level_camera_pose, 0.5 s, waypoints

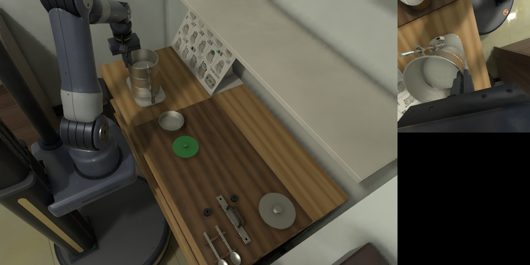R -242 740 884, 0 100 0, -89 0 -46, 4. Base. Camera 907, 5 80 59, 100 -7 0
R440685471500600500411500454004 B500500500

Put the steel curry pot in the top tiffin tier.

R440685471500600500411500454030
